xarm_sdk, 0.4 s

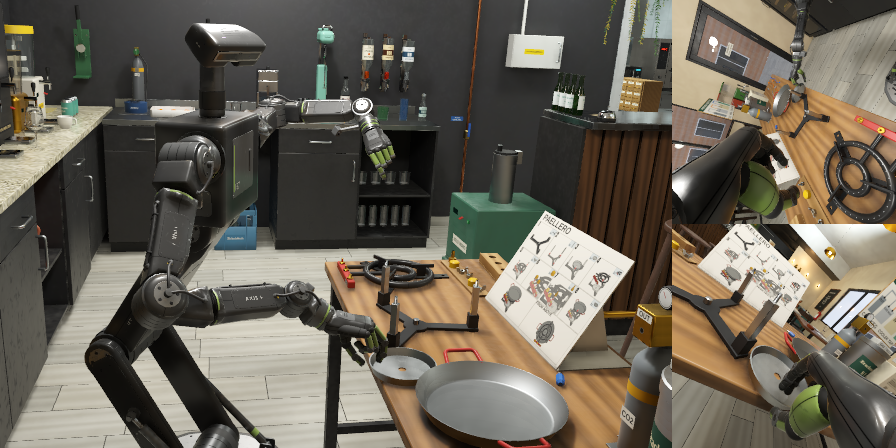R 462 -208 29, 37 7 -92, 91 17 38, 25, tips 15 28 124, 17 68 126, 6 67 126, -10 40 66, -22 39 59. L 405 428 312, 42 -2 -91, -14 98 -9, 17, tips 16 -24 124, 15 -70 125, 7 -44 74, -10 -40 66, -21 -39 59. Base. Camera 594 -1552 734, -16 95 -28, 98 18 5
right.set_servo_cartesian([461.7, -208.0, 28.9, 157.6, -0.2, 100.5])
right.set_gripper_position(219)
right.move_thumb(15.5, 27.8, 123.8)
right.move_index(17.1, 68.0, 125.8)
right.move_middle(5.6, 67.1, 125.9)
right.move_ring(-9.9, 40.3, 66.0)
right.move_little(-21.5, 38.7, 59.5)
left.set_servo_cartesian([404.6, 427.7, 312.5, -174.0, 24.5, -169.2])
left.set_gripper_position(155)
left.move_thumb(15.5, -24.2, 124.0)
left.move_index(15.3, -69.5, 125.3)
left.move_middle(6.7, -43.8, 73.7)
left.move_ring(-10.0, -40.0, 66.1)
left.move_little(-21.5, -38.8, 59.4)
base.move(0.0, 0.0, 0.0)

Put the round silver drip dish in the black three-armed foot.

right.set_servo_cartesian([463.7, -207.0, 16.6, 157.5, -0.2, 100.6])
right.set_gripper_position(222)
right.move_thumb(15.8, 27.8, 123.9)
right.move_index(16.5, 70.3, 126.7)
right.move_middle(6.1, 64.9, 125.5)
right.move_ring(-9.9, 40.3, 65.7)
right.move_little(-21.3, 38.6, 59.4)
left.set_servo_cartesian([404.4, 427.7, 312.6, -174.0, 24.5, -169.2])
left.move_thumb(15.4, -24.4, 123.9)
left.move_index(15.3, -69.8, 125.3)
left.move_middle(6.6, -43.4, 73.4)
left.move_ring(-10.0, -40.0, 66.5)
left.move_little(-20.6, -38.9, 59.8)
base.move(0.2, 0.0, 0.0)
